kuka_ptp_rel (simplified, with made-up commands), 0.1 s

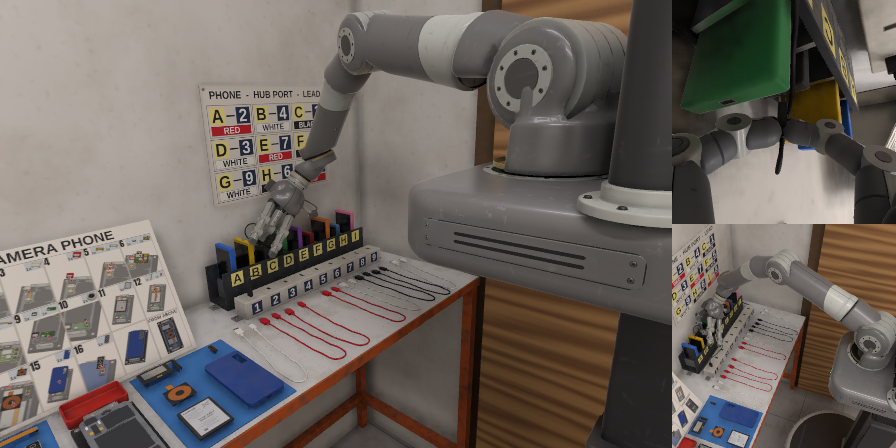R joints 16 71 -8 62 -102 -64 -7, 811 -84 935, 35 54 -76, -84 55 1, 1, tips 0 -15 157, 30 124 157, 0 10 160, -30 126 155. Torso joints 902. Base. Camera -108 535 1267, 68 -68 -27, -72 -70 -4

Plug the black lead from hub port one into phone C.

PTP_REL {A1 0.08, A2 -0.06, A3 0.00, A4 0.12, A5 0.02, A6 -0.03, A7 -0.12}
GRIP(0.0)
